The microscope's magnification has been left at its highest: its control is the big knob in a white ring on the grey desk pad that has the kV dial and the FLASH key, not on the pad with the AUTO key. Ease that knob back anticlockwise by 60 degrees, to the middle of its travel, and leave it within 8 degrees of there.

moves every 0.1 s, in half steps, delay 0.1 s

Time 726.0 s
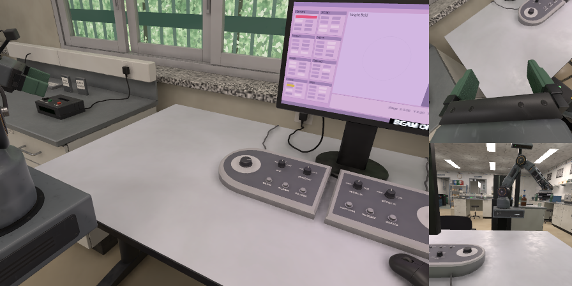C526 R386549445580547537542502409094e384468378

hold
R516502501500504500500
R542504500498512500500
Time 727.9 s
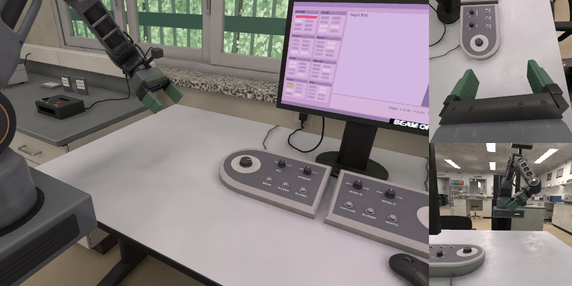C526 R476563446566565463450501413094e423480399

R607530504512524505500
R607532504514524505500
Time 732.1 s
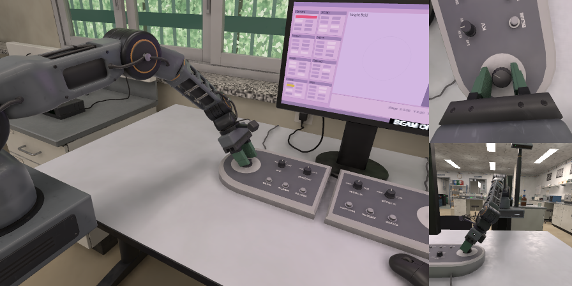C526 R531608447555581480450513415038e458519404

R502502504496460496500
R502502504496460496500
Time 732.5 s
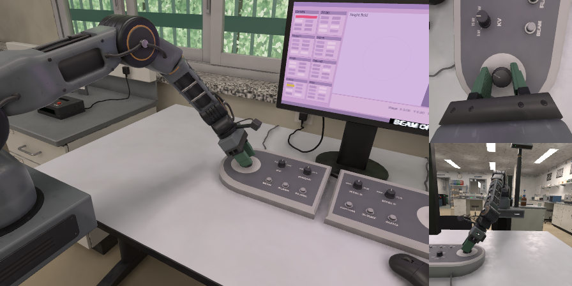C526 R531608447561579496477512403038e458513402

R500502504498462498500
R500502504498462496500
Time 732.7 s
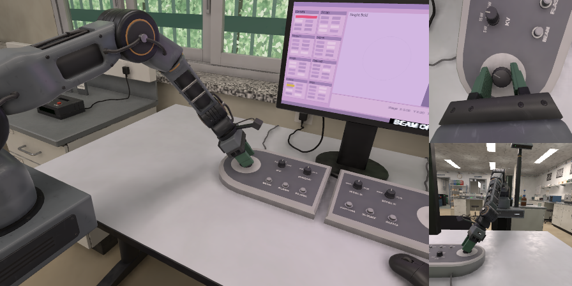C526 R531608448562579504491512401038e458511401

R500504504496462496500
R504506504498468496500
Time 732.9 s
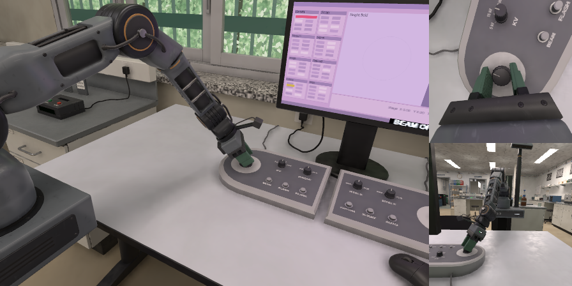C526 R531607448562578511505510401036e459509399

R504506504500476498500
R504506502500488498500
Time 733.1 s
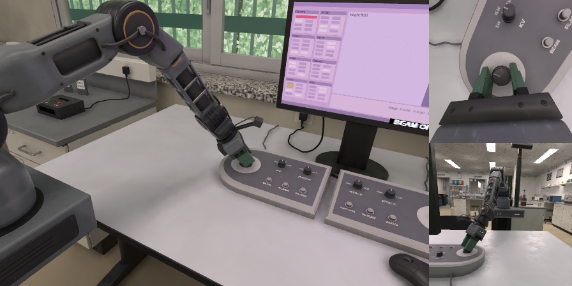C526 R531607448561577517515510402035e459508398

R504506502
hold
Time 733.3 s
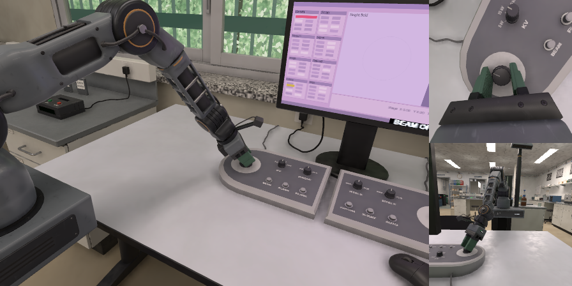C526 R531607448561577518516510402035e459508398

hold
R504506502500506500500
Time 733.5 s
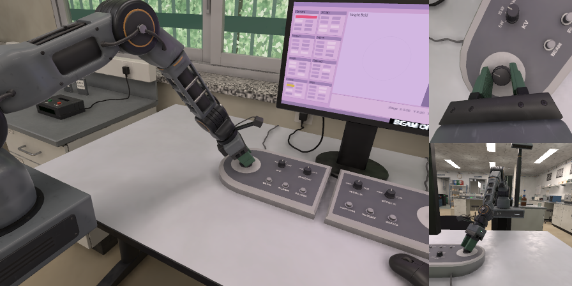C526 R531607448561577518516510402035e459508398

R504506502500512502500
R506506499500518502500
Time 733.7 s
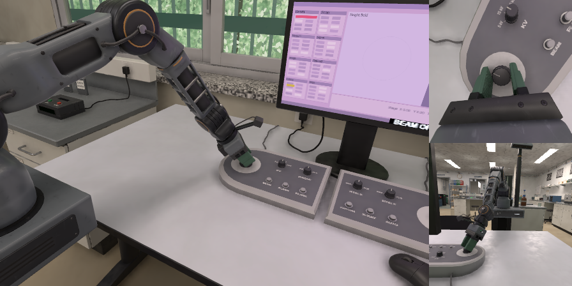C526 R531607448561578515512510401035e459508399

R506506499500520502500
R506506499502520500500
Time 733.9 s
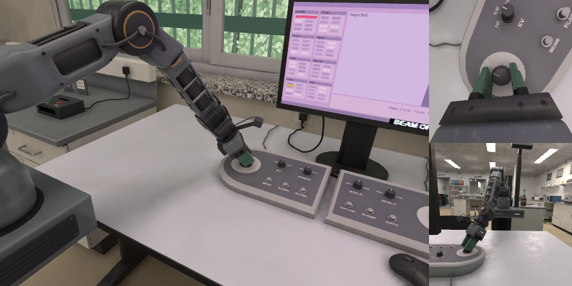C526 R531607448561578511505510401035e459509399

R506506499500516500500
R504506500500510500500
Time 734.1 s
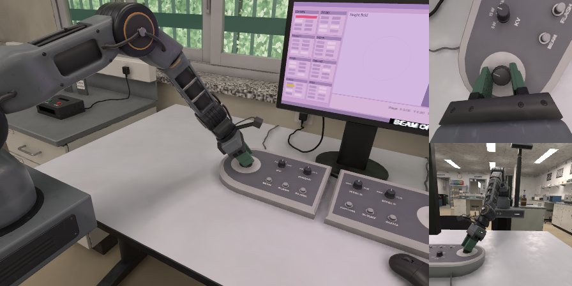C526 R531607448562578508500511401035e458509400

hold
hold
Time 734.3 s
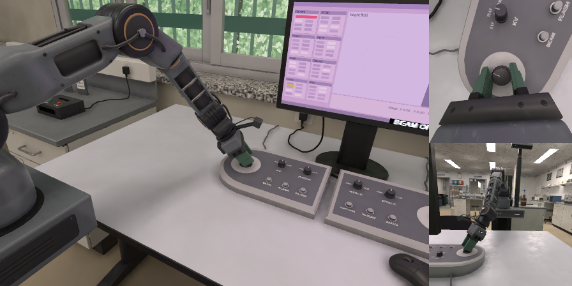C526 R531607448562578507498511401035e458510400

R506506501500500500519
hold
hold
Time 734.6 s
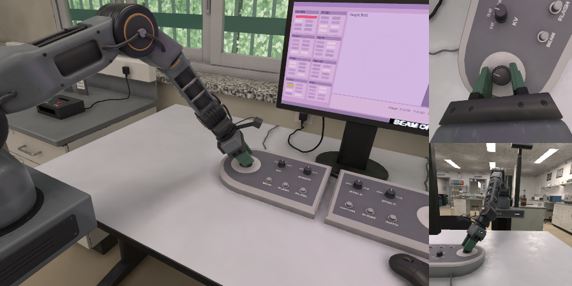C526 R531607448561579507498511401035e458510400

hold
R502502500
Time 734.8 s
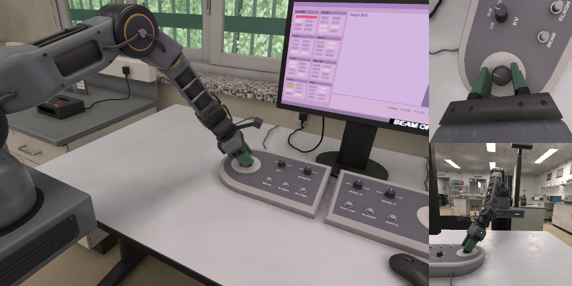C526 R531608448561579507498511401048e459510400

hold
R500498500500500500540
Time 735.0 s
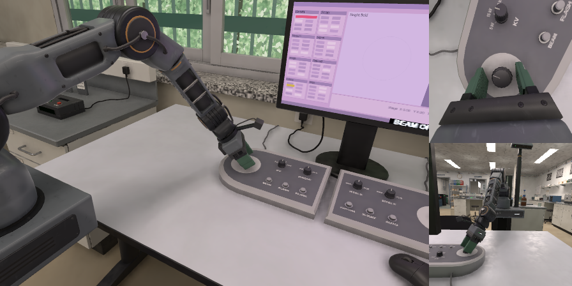C526 R531608448562578507498511401054e459510400

R496488498
R492476497
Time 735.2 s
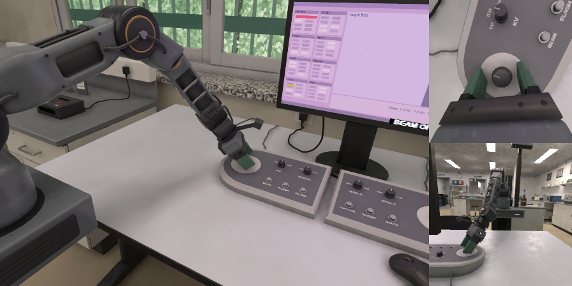C526 R531608448562578507498511401068e458509400

R486458495
R479446494
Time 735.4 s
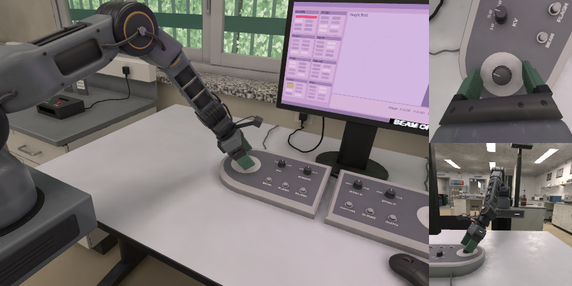C526 R530605448562578507498511401086e457506399

R473432494
R471426493
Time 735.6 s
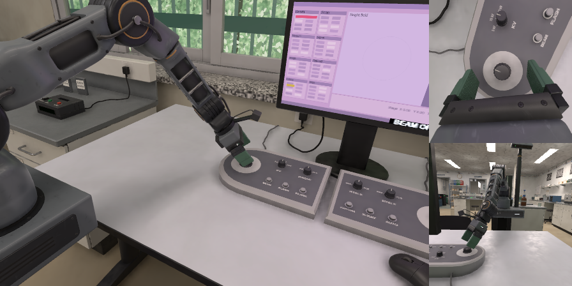C526 R528598447562578508498511401094e454499398

R471424493
R471426493
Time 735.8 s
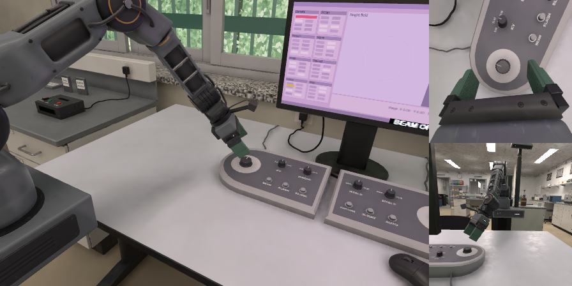C526 R524590446562578508498511401094e451492395

R475438494500502500500
R482454496
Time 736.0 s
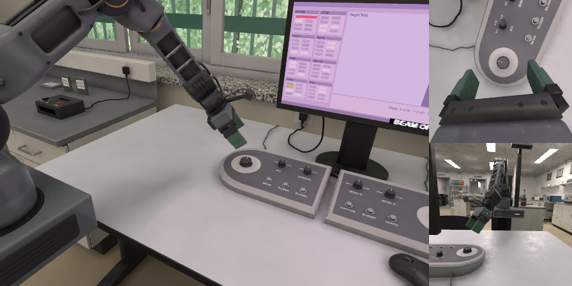C526 R521582445562578508498511401094e448487393

R492476497
hold
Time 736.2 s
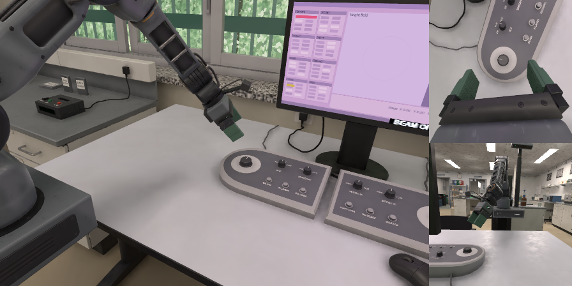C526 R520578445562578507498511401094e446485392

hold
hold
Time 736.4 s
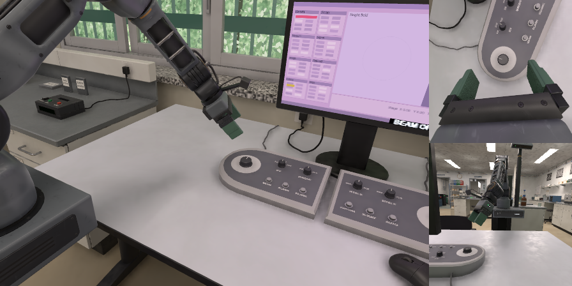C526 R520578445562578507498511401094e446485392

hold
hold
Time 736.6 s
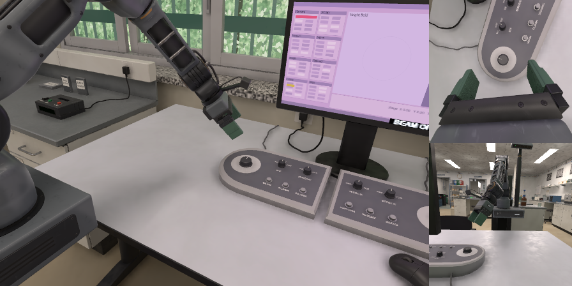C526 R520578445562578507498511401094e446485392

hold
hold
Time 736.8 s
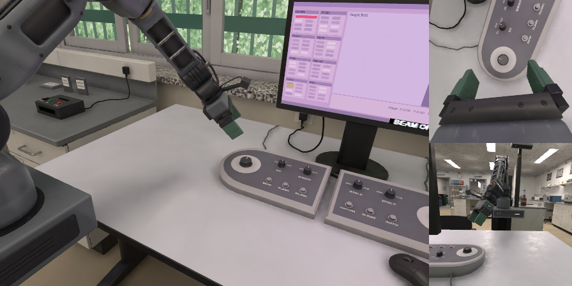C526 R520578445562578507498511401094e446485392

hold
hold
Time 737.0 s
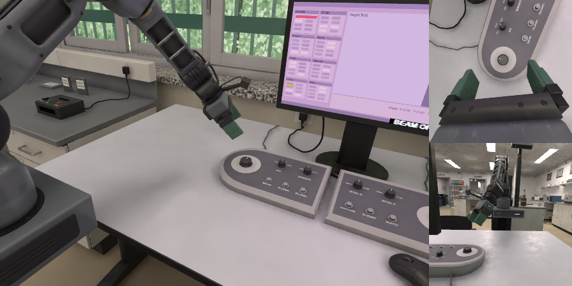C526 R520578445562578507498511401094e446485392

hold
hold
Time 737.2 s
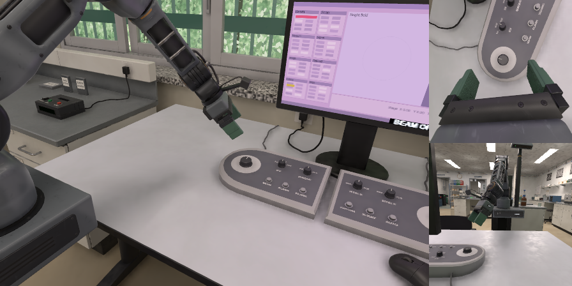C526 R520578445562578507498511401094e446485392

done
